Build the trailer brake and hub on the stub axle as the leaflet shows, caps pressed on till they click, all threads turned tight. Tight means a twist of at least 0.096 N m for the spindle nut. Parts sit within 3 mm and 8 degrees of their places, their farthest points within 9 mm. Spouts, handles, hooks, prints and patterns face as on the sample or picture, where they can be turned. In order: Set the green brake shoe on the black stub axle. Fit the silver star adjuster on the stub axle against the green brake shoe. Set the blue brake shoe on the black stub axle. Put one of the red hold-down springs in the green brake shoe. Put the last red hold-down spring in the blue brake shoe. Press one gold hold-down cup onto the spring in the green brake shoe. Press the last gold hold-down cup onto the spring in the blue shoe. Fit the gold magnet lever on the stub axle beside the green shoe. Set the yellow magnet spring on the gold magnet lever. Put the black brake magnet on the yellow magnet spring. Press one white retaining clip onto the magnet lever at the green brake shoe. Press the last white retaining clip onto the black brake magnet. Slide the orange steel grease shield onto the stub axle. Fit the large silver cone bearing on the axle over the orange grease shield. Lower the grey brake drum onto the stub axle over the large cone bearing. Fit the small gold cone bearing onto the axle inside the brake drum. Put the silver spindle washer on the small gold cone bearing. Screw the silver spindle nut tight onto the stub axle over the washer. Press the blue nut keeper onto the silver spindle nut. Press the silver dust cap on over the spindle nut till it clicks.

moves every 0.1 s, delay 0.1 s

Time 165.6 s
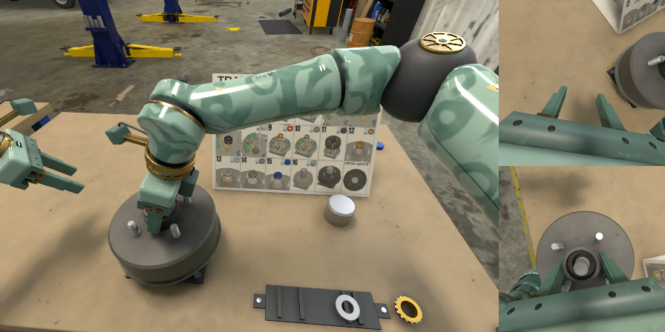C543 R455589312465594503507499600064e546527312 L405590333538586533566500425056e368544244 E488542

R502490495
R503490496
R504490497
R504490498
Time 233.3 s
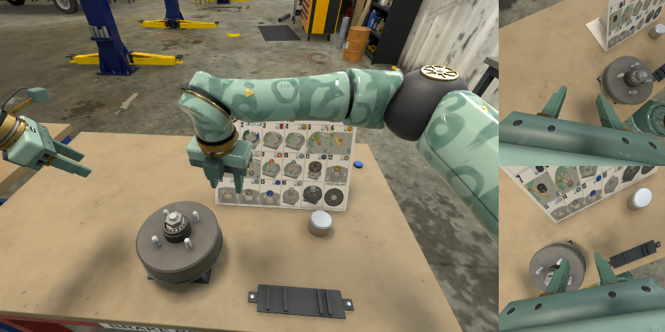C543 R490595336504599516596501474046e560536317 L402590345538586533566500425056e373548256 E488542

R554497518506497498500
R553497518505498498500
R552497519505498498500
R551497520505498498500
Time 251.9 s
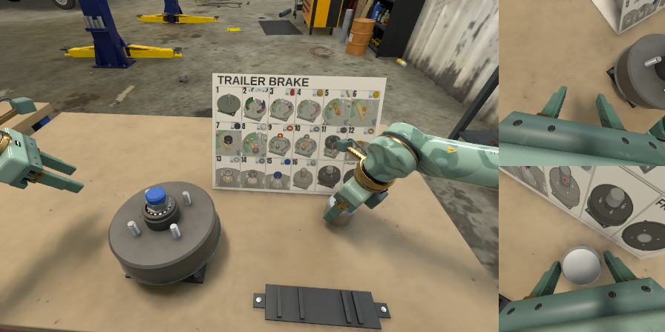C543 R549614335483597519575500566079e619552284 L405589333538586533566500425056e369551245 E488542

hold
hold
hold
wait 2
R500492500
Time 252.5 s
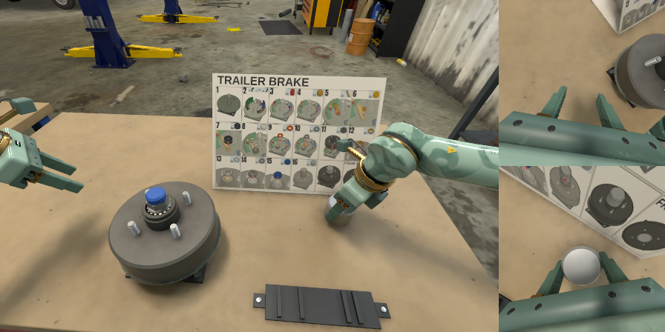C543 R549613335483597519575500566064e619552284 L405589333538586533566500425056e369551245 E488542

R497484500
R487477497
R475472494
R465471492
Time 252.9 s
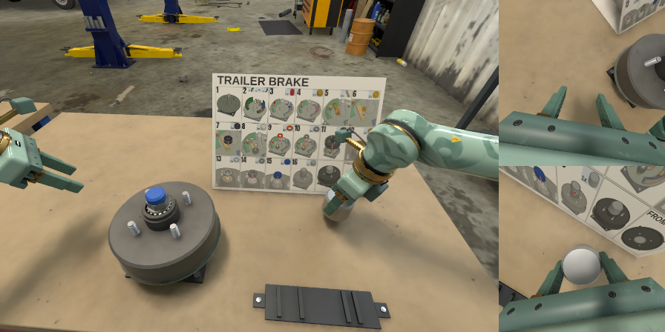C543 R544604334483597519575500566064e616550287 L405589333538586533566500425056e369551245 E488542

R459473491e475491527
R456475491
R455476491500500500500
R455477490
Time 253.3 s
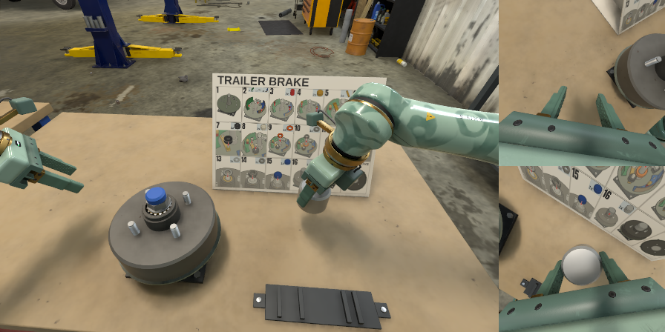C543 R527594330483597519575500566064e608547296 L405589333538586533566500425056e369551245 E488542

R455477490
R455477490
R456476490
R456476491
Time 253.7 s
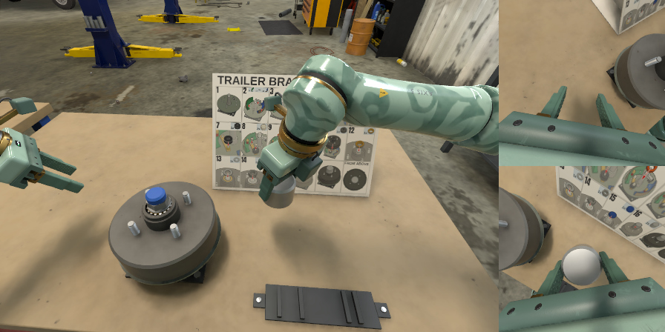C543 R507584325484597519575500566064e590542307 L405589333538586533566500425056e369551245 E488542

R455476491
R455477490500500500500
R456477490
R456477490
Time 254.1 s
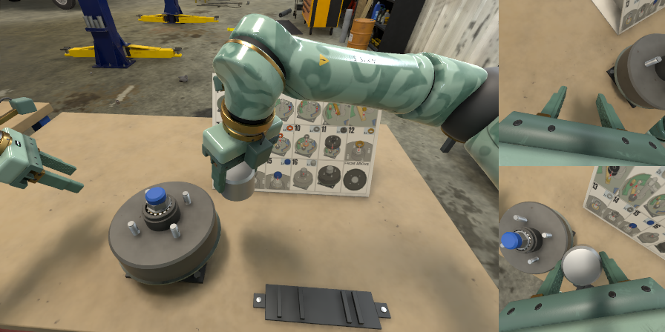C543 R485572320484597519576500566064e565533314 L405589333538586533566500425056e369551245 E488542

R455477490
R455478490
R455482490
R459493491
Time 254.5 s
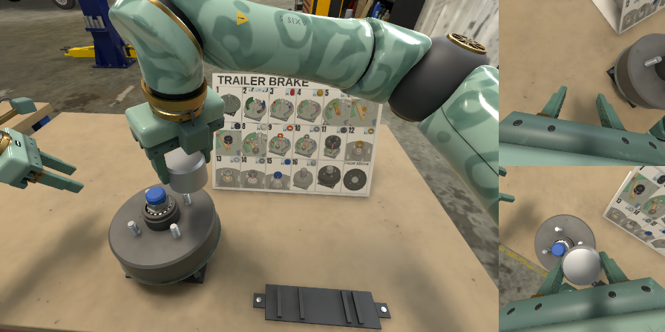C543 R465563316484597518575500566064e544526312 L405589333538586533566500425056e369551245 E488542

R467505493
R480512496
R492514498
R499509500
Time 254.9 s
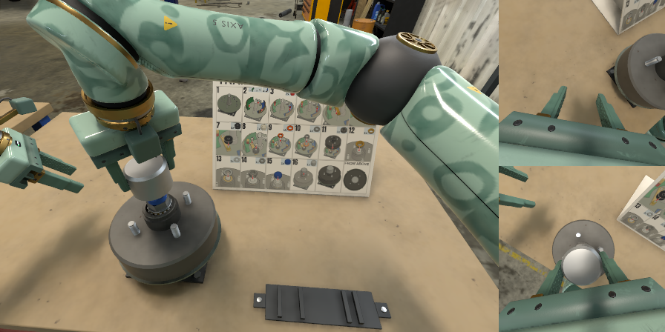C543 R455567313484597518575500566064e535528310 L405589333538586533566500425056e369551245 E488542

hold
hold
hold
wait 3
R500505498501500500500
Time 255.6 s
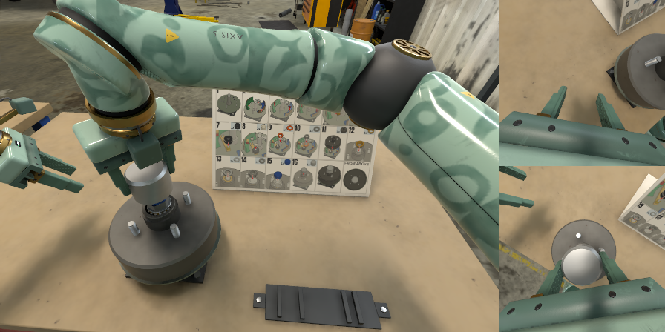C543 R455568314484597519575500566064e535528310 L405589333538586533566500425056e369551245 E488542

R500510498
R500514498
R500515499
R501514500e501514502
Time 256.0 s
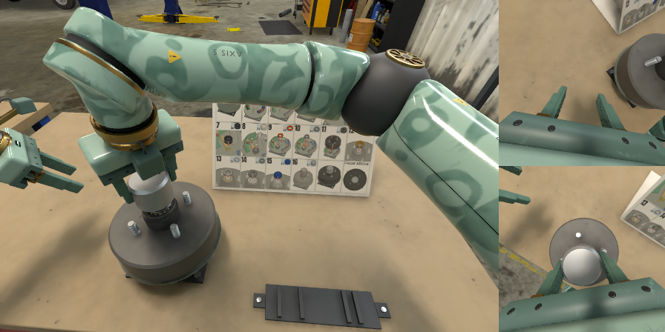C543 R455574313484597519575500566064e535532311 L405589333538586533566500425056e369551245 E488542

R501513500
R500511499
R500508499
R500511499
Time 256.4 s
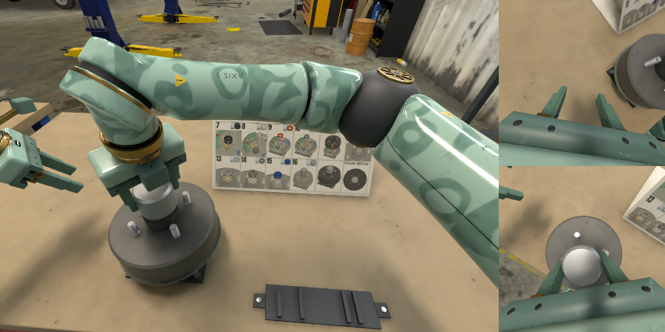C543 R455578314483597519575500566064e536536312 L405589333538586533566500425056e369551245 E488542

R500516500
R499520501
R499524501
hold
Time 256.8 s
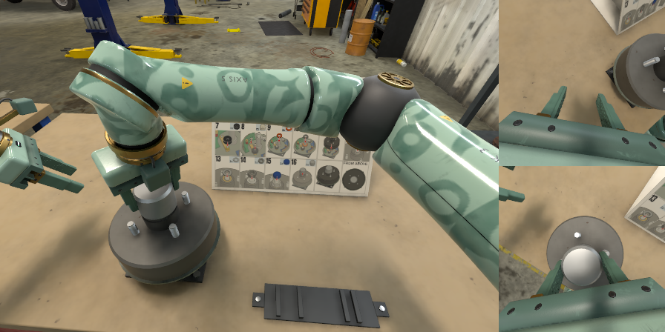C543 R454579314480596518575503566064e536538313 L405589333538586533566500425056e368551246 E488542

R499523500
R499523500
hold
R499521500
R499513500
R499504499
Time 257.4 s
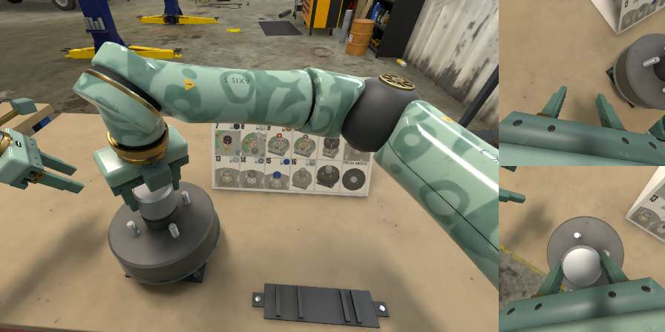C543 R454578314480596519575503566064e536537313 L405589333538586533566500425056e368551246 E488542

R499502499
R499502498
hold
R500500498
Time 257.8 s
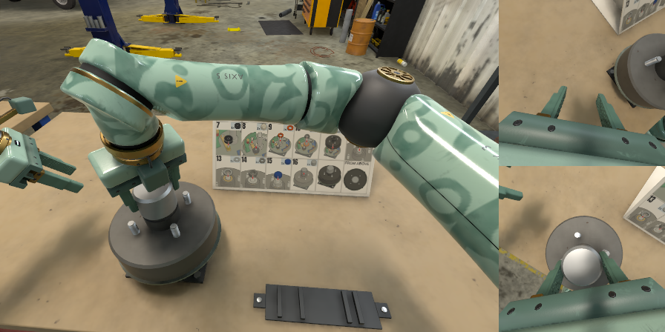C543 R455579313484597519575500566064e535535311 L405589333538586533566500425056e369551245 E488542

R501499498
R502499498
R502500499
R502500500
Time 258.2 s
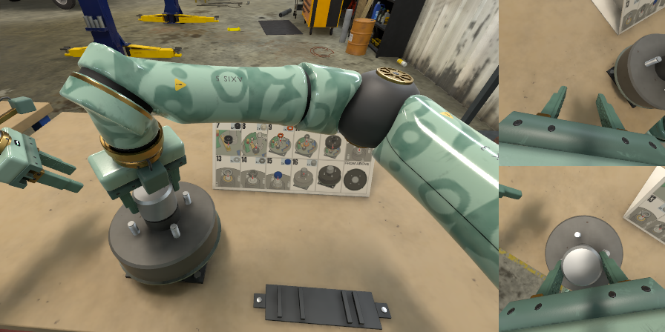C543 R455579313483597520575500566064e536536311 L405589333538586533566500425056e369551245 E488542

hold
R501499500
R500499500
R500500499
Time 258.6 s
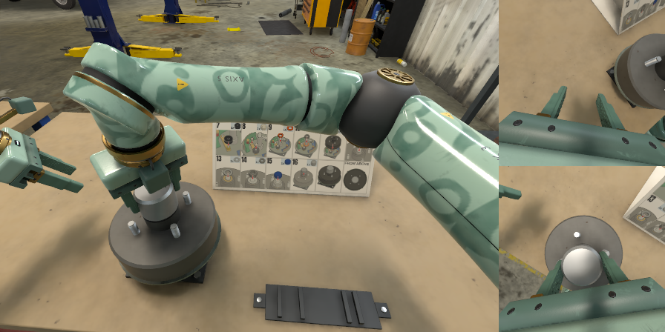C543 R455579313483597519575500566064e536536311 L405589333538586533566500425056e369551245 E488542

R500503499
R500506499
R500508500
R500510500
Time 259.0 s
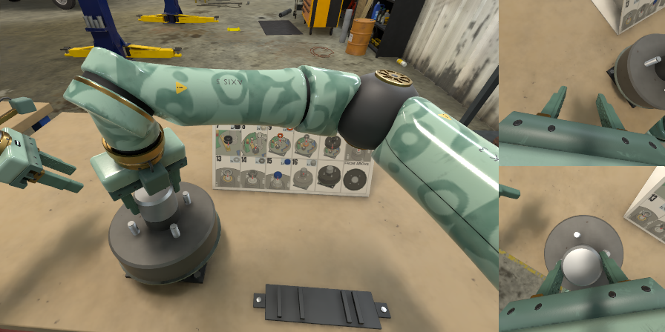C543 R455580313483597520575500566064e536536312 L405589333538586533566500425056e369551245 E488542

R500512500
R500515501
R500516501
hold
hold
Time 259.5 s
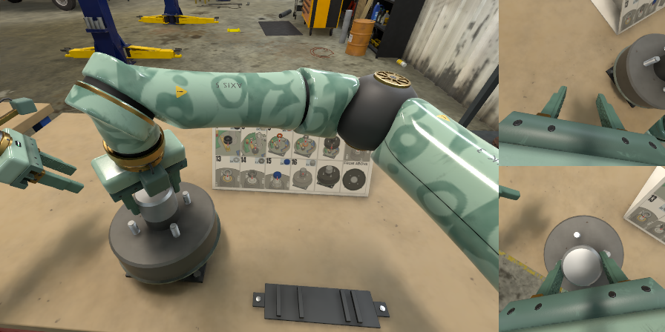C543 R454580314483596521575499566064e535537312 L405589333538586533566500425056e369551246 E488542

R500511500
R500507500
R501502499
R501498499
R501497499
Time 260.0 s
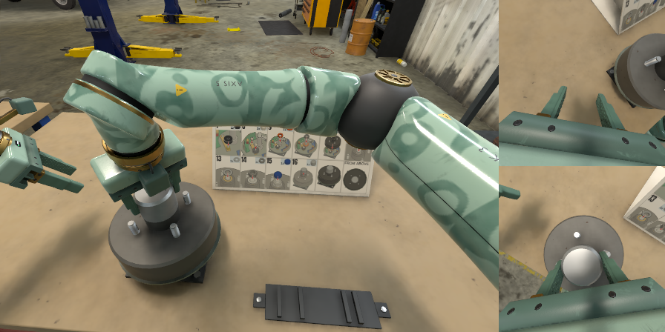C543 R455580313483596520575499566064e536536311 L405589333538586533566500425056e369551245 E488542

hold
hold
hold
R501498499499500500510
R501498499499500500506
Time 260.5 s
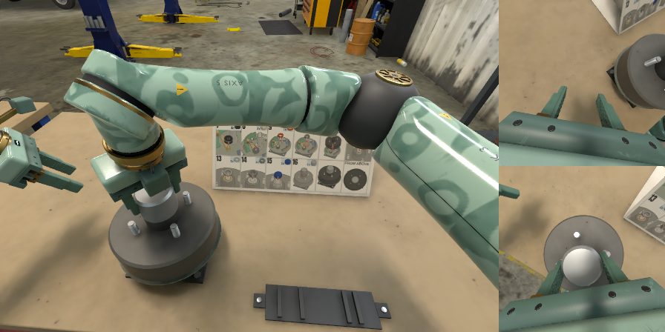C543 R455580313483597520575499566065e536536311 L405589333538586533566500425056e369551245 E488542

R501494499
R500488499 L500500500
R501478499
R505471499500500500520
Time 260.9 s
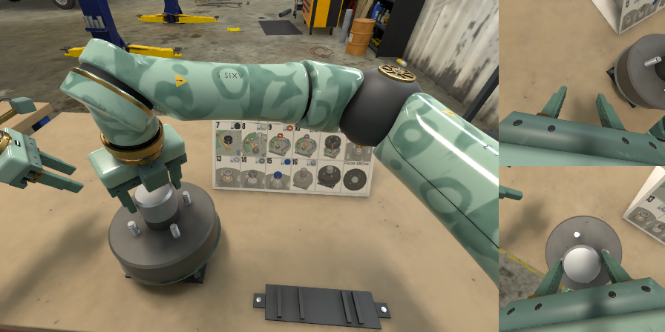C543 R455576313483597519575500566070e536532311 L405589333538586533566500425056e369551245 E488542

R518472497
R532477495
R541482494e535493505
R544486493e539496504
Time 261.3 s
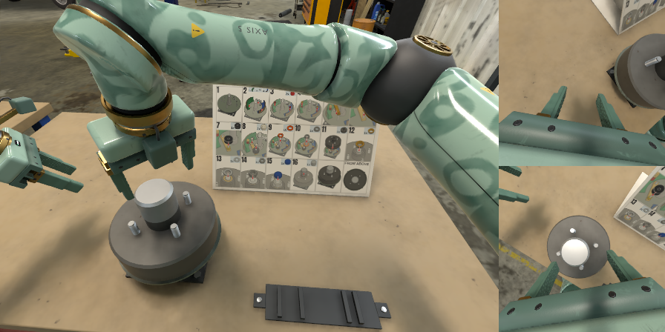C543 R463566312483597519575500566090e543527312 L405589333538586533566500425056e369551245 E488542

R542493493e539501503
R537499494e533502501
R525505496
R513508497
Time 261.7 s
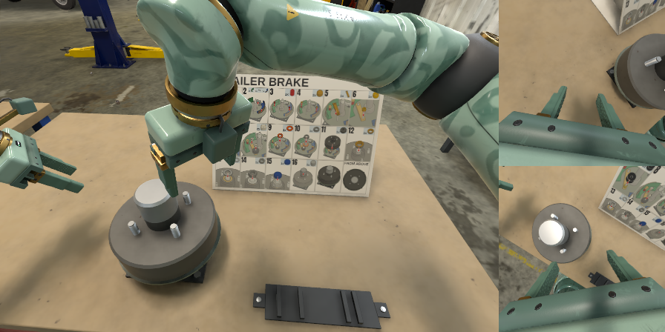C543 R482562310483597520575500566090e561527313 L405589333538586533566500425056e369551245 E488542

R506506498
hold
hold
hold
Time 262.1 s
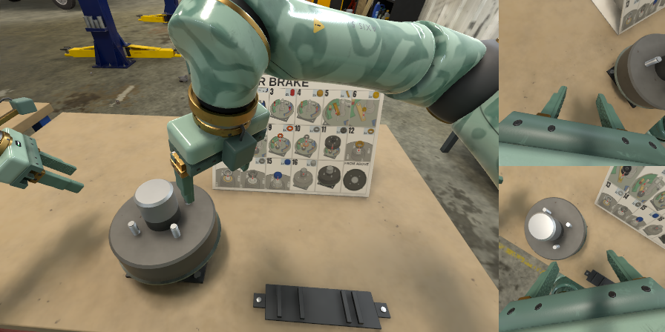C543 R484564309483597520575500566090e562528313 L405589333538586533566500425056e369551245 E488542

hold
R500500500
hold
hold
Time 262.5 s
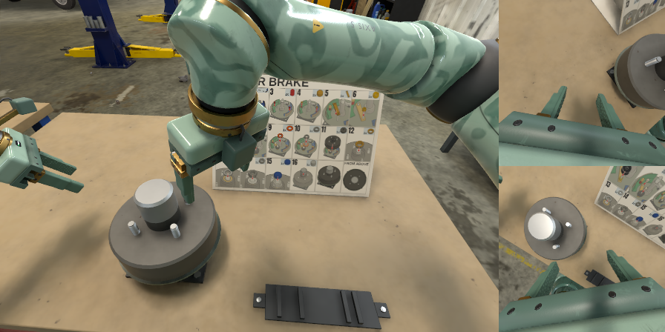C543 R484564309484597519575500566090e562528313 L405589333538586533566500425056e369551245 E488542

R500500499
hold
hold
hold
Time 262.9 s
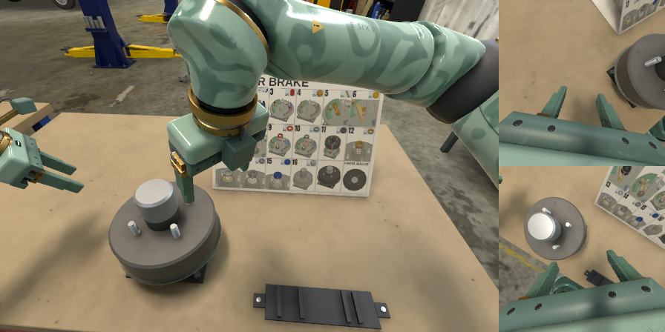C543 R484564310484597519575500566090e562528313 L405589333538586533566500425056e369551245 E488542

done
